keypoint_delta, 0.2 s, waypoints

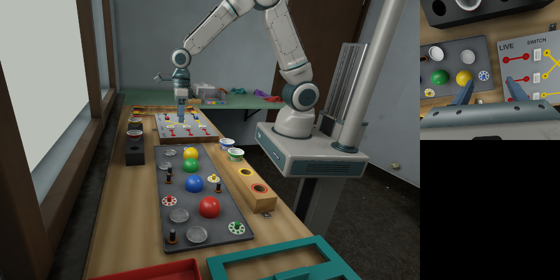R -99 269 866, 1 100 1, -20 0 98, 70. Camera 408, 3 39 92, 100 -8 0

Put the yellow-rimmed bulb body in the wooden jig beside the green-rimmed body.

R447500522498499500498499500
